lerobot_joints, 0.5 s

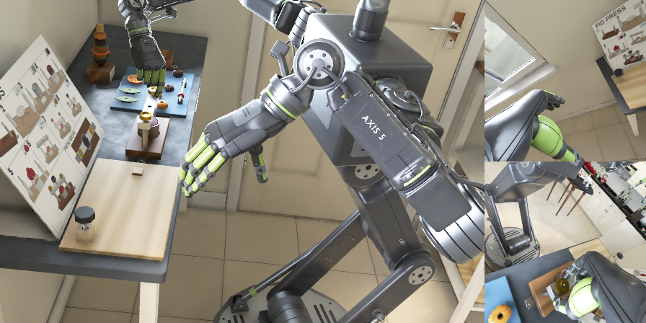R joints 107 65 -116 88 -46 80 87, 417 -326 121, -1 -2 -100, -29 96 -1, 22, tips 16 22 124, 15 72 125, 7 45 63, -10 43 57, -22 42 52. L joints 100 79 -61 116 87 -94 36, 407 357 325, 0 0 -100, -100 0 0, 96, tips 15 12 123, 21 -106 124, 4 -106 125, -13 -107 122, -28 -104 102. Torso joints 434. Base. Camera 613 987 806, -28 -78 -56, -96 26 13
{"right_j1.pos": 106.7, "right_j2.pos": 65.3, "right_j3.pos": -115.8, "right_j4.pos": 87.9, "right_j5.pos": -45.7, "right_j6.pos": 80.4, "right_j7.pos": 87.1, "right_grip.pos": 22, "right_thumb_x.pos": 15.6, "right_thumb_y.pos": 22.0, "right_thumb_z.pos": 124.2, "right_index_x.pos": 14.5, "right_index_y.pos": 72.0, "right_index_z.pos": 125.4, "right_middle_x.pos": 6.6, "right_middle_y.pos": 45.2, "right_middle_z.pos": 62.9, "right_ring_x.pos": -10.2, "right_ring_y.pos": 42.9, "right_ring_z.pos": 56.8, "right_little_x.pos": -22.1, "right_little_y.pos": 41.7, "right_little_z.pos": 51.8, "left_j1.pos": 99.6, "left_j2.pos": 79.3, "left_j3.pos": -60.8, "left_j4.pos": 116.4, "left_j5.pos": 86.6, "left_j6.pos": -93.8, "left_j7.pos": 35.9, "left_grip.pos": 100, "left_thumb_x.pos": 15.1, "left_thumb_y.pos": 12.0, "left_thumb_z.pos": 123.1, "left_index_x.pos": 21.1, "left_index_y.pos": -105.7, "left_index_z.pos": 124.2, "left_middle_x.pos": 4.0, "left_middle_y.pos": -106.2, "left_middle_z.pos": 125.3, "left_ring_x.pos": -12.5, "left_ring_y.pos": -106.9, "left_ring_z.pos": 121.5, "left_little_x.pos": -28.1, "left_little_y.pos": -104.4, "left_little_z.pos": 102.2, "t1.pos": 434.5, "forward.pos": 0.0, "left.pos": 0.0, "turn_left.pos": 0.0}

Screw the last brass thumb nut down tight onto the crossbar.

{"right_j1.pos": 103.2, "right_j2.pos": 48.8, "right_j3.pos": -114.0, "right_j4.pos": 80.3, "right_j5.pos": -56.4, "right_j6.pos": 107.6, "right_j7.pos": 39.9, "right_grip.pos": 23, "right_thumb_x.pos": 15.8, "right_thumb_y.pos": 21.6, "right_thumb_z.pos": 124.3, "right_index_x.pos": 14.5, "right_index_y.pos": 72.3, "right_index_z.pos": 125.5, "right_middle_x.pos": 6.6, "right_middle_y.pos": 43.4, "right_middle_z.pos": 72.3, "right_ring_x.pos": -10.1, "right_ring_y.pos": 40.4, "right_ring_z.pos": 63.5, "right_little_x.pos": -21.0, "right_little_y.pos": 39.3, "right_little_z.pos": 57.4, "left_j1.pos": 99.7, "left_j2.pos": 79.4, "left_j3.pos": -60.8, "left_j4.pos": 116.5, "left_j5.pos": 86.7, "left_j6.pos": -93.9, "left_j7.pos": 35.9, "left_grip.pos": 100, "left_thumb_x.pos": 15.1, "left_thumb_y.pos": 12.0, "left_thumb_z.pos": 123.1, "left_index_x.pos": 21.1, "left_index_y.pos": -105.6, "left_index_z.pos": 124.2, "left_middle_x.pos": 4.0, "left_middle_y.pos": -106.2, "left_middle_z.pos": 125.3, "left_ring_x.pos": -12.5, "left_ring_y.pos": -106.9, "left_ring_z.pos": 121.5, "left_little_x.pos": -28.1, "left_little_y.pos": -104.4, "left_little_z.pos": 102.2, "t1.pos": 434.0, "forward.pos": 0.0, "left.pos": 0.0, "turn_left.pos": 0.0}
